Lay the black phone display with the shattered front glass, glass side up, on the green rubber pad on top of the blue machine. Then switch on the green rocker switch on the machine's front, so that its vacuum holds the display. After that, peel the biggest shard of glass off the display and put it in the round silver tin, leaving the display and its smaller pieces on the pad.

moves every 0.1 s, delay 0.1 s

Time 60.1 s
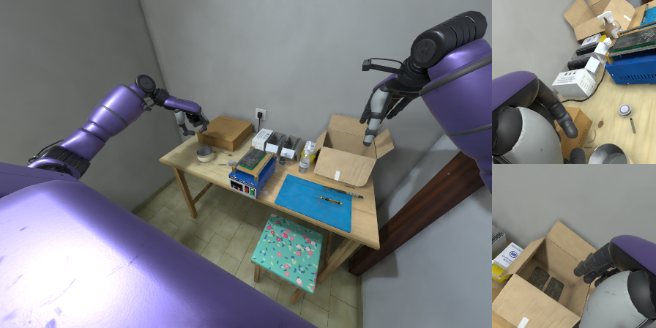C540 R625580404500600500546500589168t526482716i537682718m507683719r478684713l451681680e650576282 L426621469513599505407514467007t529442696i531393698m510424630r483430616l463432604e339589353

hold
hold
hold
hold
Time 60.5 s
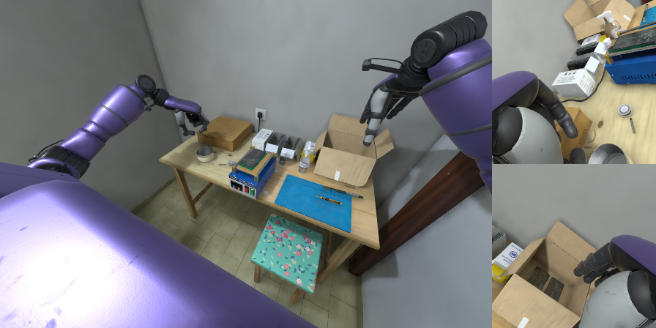C540 R625580404500600500546500589168t526482716i537682718m507683719r478684713l451681680e650576282 L426621469513599505407514467007t529442696i531393698m510424630r483430616l463432604e339589353

hold
hold
hold
hold
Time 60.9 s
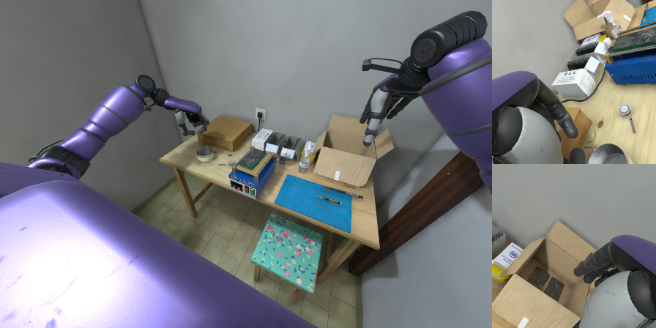C540 R625580404500600500546500589168t526482716i537682718m507683719r478684713l451681680e650576282 L426621469513599505407514467007t529442696i531393698m510424630r483430616l463432604e339589353

hold
hold
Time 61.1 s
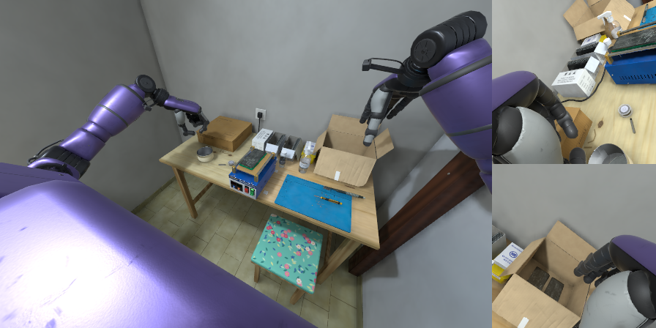C540 R625580404500600500546500589168t526482716i537682718m507683719r478684713l451681680e650576282 L426621469513599505407514467007t529442696i531393698m510424630r483430616l463432604e339589353

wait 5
Li499501500
hold
hold
hold
Li500500499
hold
Li501500500
Lm499500500
done
